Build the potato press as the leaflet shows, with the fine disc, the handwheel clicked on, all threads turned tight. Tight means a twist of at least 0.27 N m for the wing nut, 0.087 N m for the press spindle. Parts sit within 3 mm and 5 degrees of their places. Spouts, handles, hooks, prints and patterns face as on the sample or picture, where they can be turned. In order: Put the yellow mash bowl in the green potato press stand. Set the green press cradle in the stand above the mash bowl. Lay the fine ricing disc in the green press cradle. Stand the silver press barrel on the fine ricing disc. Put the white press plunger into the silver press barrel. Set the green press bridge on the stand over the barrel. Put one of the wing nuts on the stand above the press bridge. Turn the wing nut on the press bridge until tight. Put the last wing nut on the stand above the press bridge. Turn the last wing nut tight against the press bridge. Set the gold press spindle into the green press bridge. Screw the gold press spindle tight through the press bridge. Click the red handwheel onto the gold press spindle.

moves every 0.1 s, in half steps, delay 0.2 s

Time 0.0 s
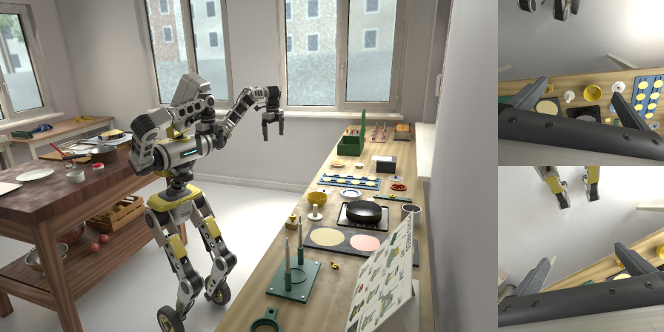C520 R452612604500600500568500574110e400571555 L523615651500600500568500574110e496573716

hold
R500496500 L500496500
R500484500e500484500 L500484500e500484500
R500470500e500468500 L500470500e500468500
R500458500e500460500 L500458500e500458500
R500448500e501456502 L500450500e499456498
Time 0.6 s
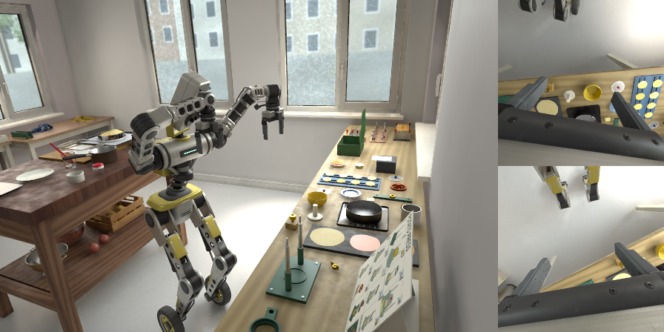C520 R452609604500600500568500574110e400569555 L523612651500600500568500574110e496572716

R500450500e499456503 L500450500e499456498
R500458500e500458500 L500458500e500458500
R500460500e500460500 L500460500e500458500
R500460500e500460500 L500460500e500458500
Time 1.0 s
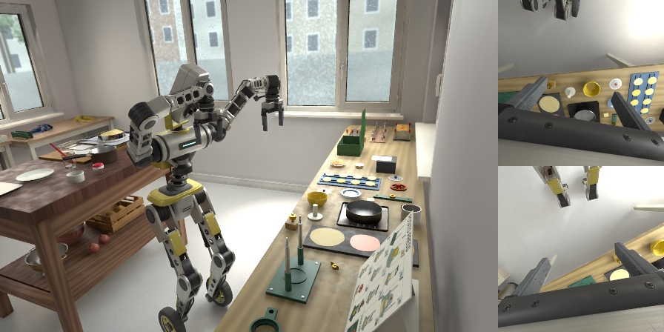C520 R452599604500600500568500574110e400560556 L523601651500600500568500574110e496562716

R500460500e500460500 L500460500e500460500
R500462500e500460500 L500460500e500460500
R500464500e500460500 L500462500e500462500
R500470500e499462498 L500470500e501464502
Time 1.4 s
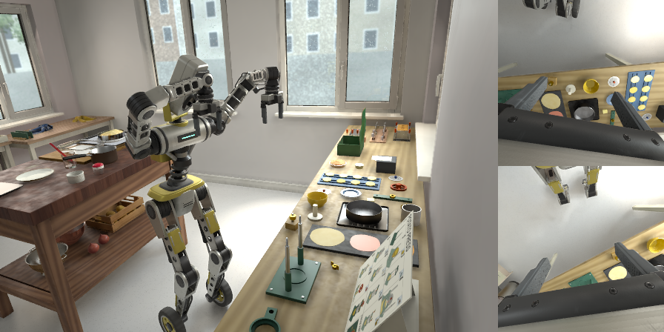C520 R452590604500600500568500574110e400551556 L523592651500600500568500574110e496553716

R500482500e500472496 L500484500e503474503
hold
hold
hold
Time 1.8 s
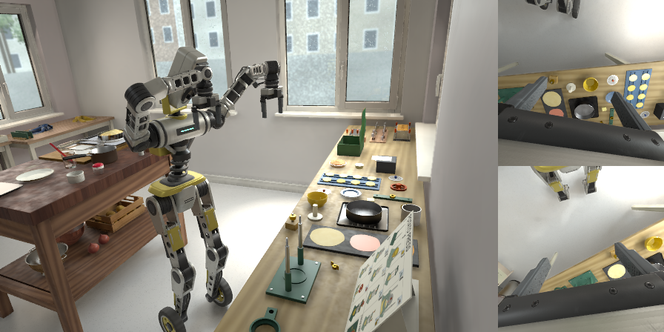C520 R452584604500600500568500574110e400543555 L523587651500600500568500574110e496545716

hold
hold
L501498502
L503500507
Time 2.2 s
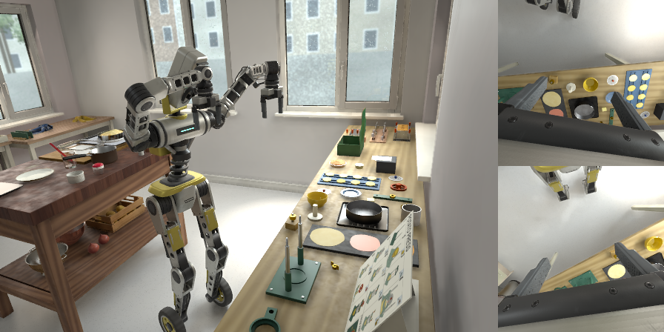C520 R452585604500600500568500574110e400543555 L523587651500600500568500574110e496545716

L507502517500496500500
L511502528498494501500e493510520
L515504537498494501500e490514530
L519510546498492501500e493520535
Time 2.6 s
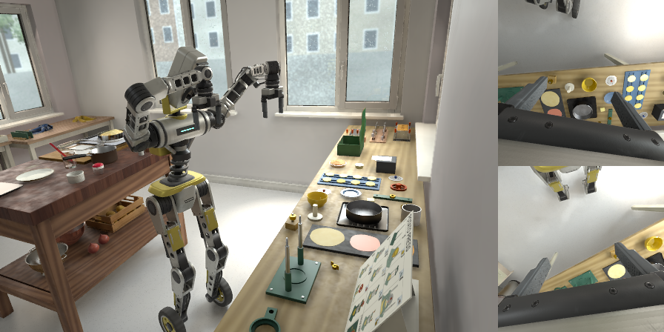C520 R452584604500600500568500574110e400543555 L524587653500600500566500575110e496546718

L520516555496492501500e491528542
R500500500 L518520560495492504500e491536547
L517528562495492504500e493544548
L513538559496494506500e495550545
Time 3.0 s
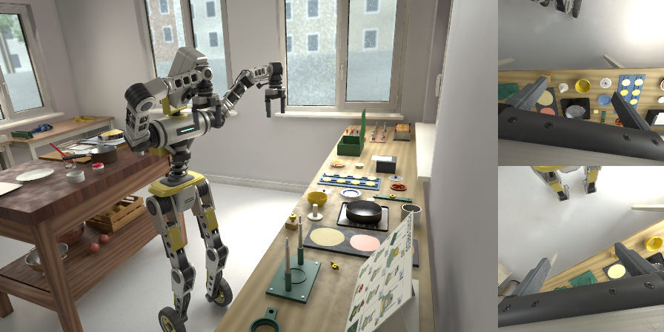C520 R452585604500600500568500574110e400543555 L529590664499600497562503579110e494551726

L509546555495496509500e499558541
L505552545494500511500e500564539
L503560533494504511500
L497564520496508512500
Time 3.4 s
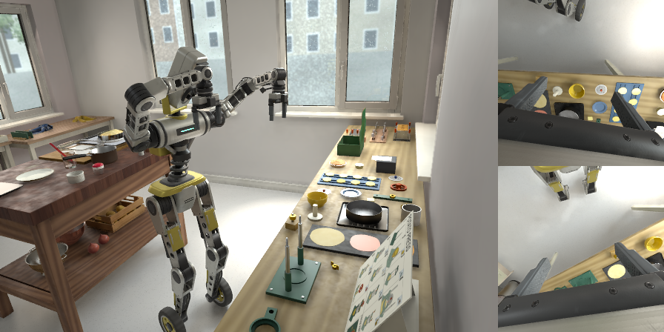C520 R452584604500600500568500574110e400543555 L531599677493599492558511581110e493562736

L494566507496514512500e519574510
L491566493496518510500e524578501
L489562478497522510500e530568488
L488556466499524507500e535562479
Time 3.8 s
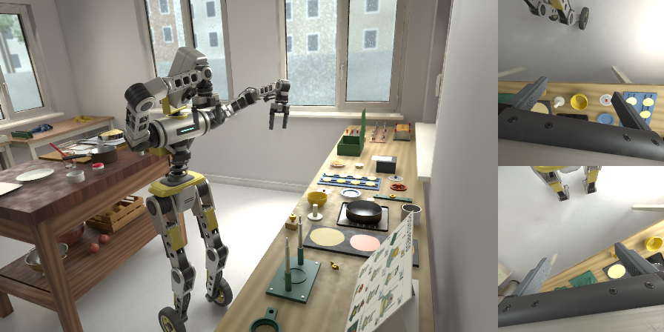C520 R452584604500600500568500574110e400543555 L530613680483598488563520575110e496578741

L491554452499526503500e539562467
L496550441501526497500e545558456
L499546429502524495500e546546447
L502538419500524489500e544530439
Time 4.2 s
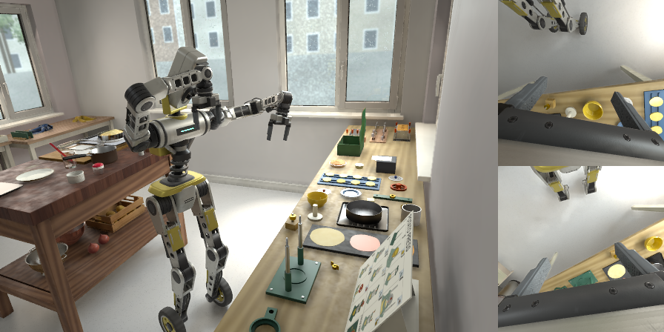C520 R452584604500600500568500574110e400543555 L528626672477597491576523561110e503593736

L504528419501524487500e541522436
L502520424502522484500e535516438
L499514429501518482500e530508440
L499508438502516484500e525502445
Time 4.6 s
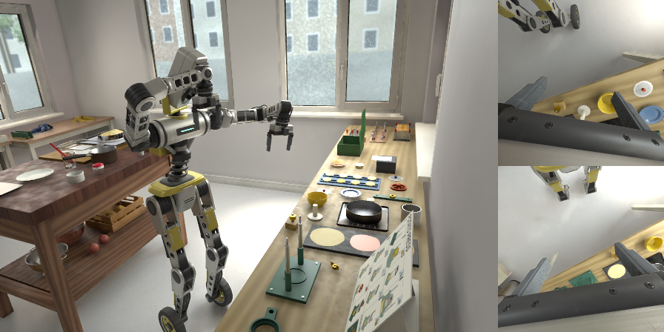C520 R452584604500600500568500574110e400543555 L529634654484599497587515546110e513601723

L499504449503514486500e519498456
L499502460501512487500e514494464
L500500472500510489500e509494475
L498500484e504496490
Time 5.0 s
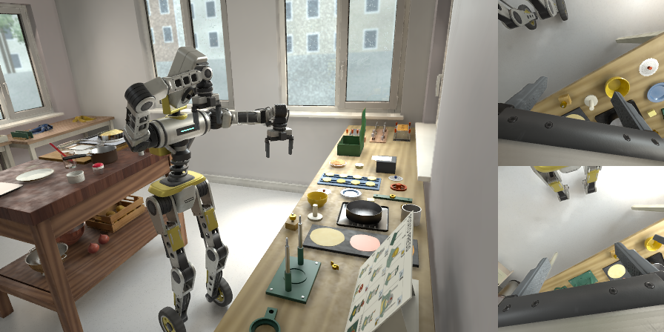C520 R452584604500600500568500574110e400543555 L528635641496600500593504536110e518602710

L500500494
L499500498500500500500
L500500500
hold
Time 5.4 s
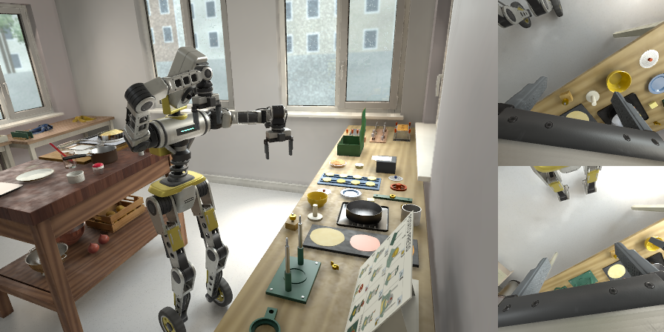C520 R452584604500600500568500574110e400543555 L528635638500600500595500532110e520600707

hold
B504500494
B512500482
B521499467
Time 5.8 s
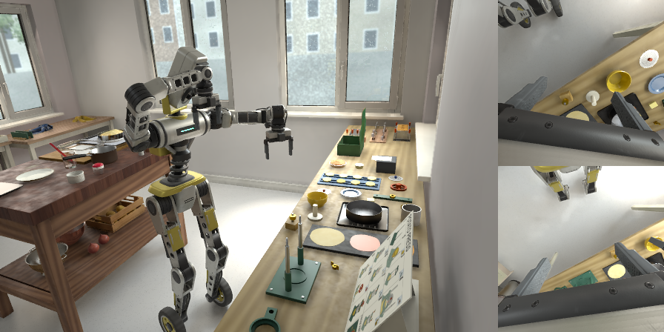C520 R452584604500600500568500573110e400543555 L528635638500600500595500532110e520601707

R502502495 L502502495 B529499453
L500500496 B536498442
R499500498 B541498435
L500500496 B544497431
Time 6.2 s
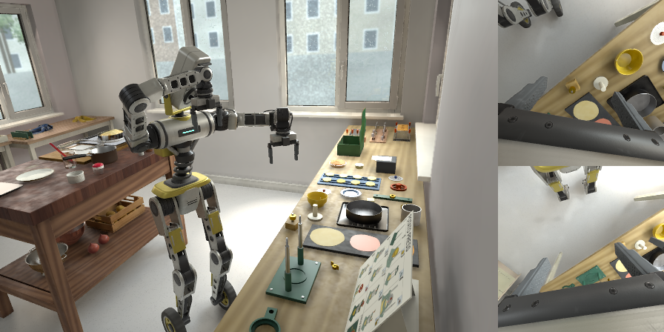C520 R453584591500600500576500565110e397543550 L533635616500600500598500521110e530601690

B544497430
B542497432
B538498439
B532498448
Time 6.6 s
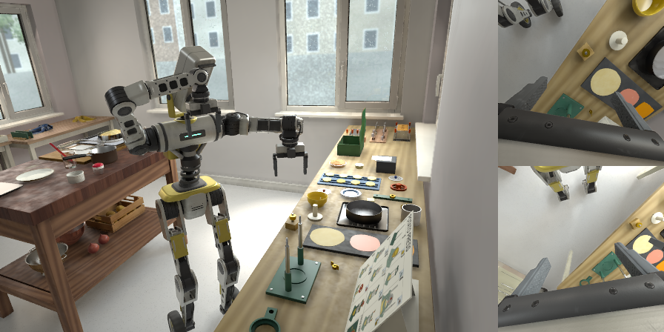C520 R452584567500600500588500548110e388543539 L535635574500600500600500500110e548601647

L500500504 B525499460
B516500474
L501498504 B507500490
L502498506 B505500506
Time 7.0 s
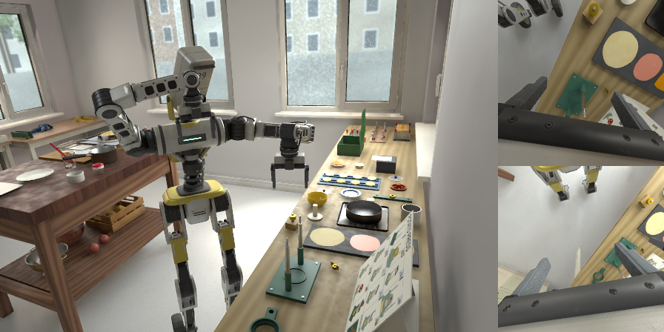C520 R448585550500600500594500534110e380543532 L531635546500600501599500485110e555601613

B512500522
R504500499 L502502499 B524501536
B534501549
R505502496 L504502499 B541502559
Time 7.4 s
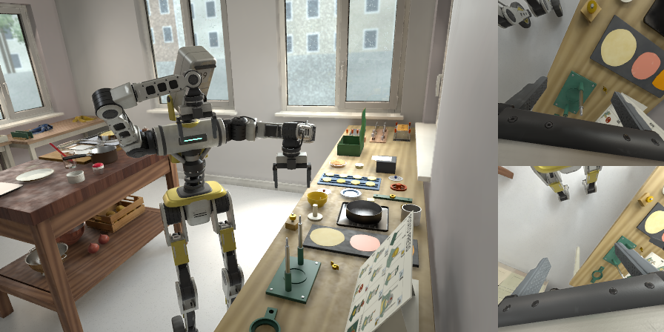C520 R451584548500600500593500537110e382543527 L535635546500600500599500489110e556600611

B545503566
L501500502 B546503569
B545503568
B542503563
